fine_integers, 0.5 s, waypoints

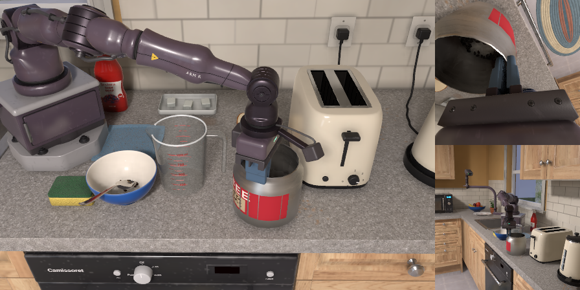R 543 154 129, 0 0 -100, 35 -94 0, 4. Camera 901 -284 603, -59 56 -59, 69 72 -1
54303,15431,12878,-30922,-5545,53,385

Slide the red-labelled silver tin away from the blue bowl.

53943,15456,12978,-31150,-4051,53,0
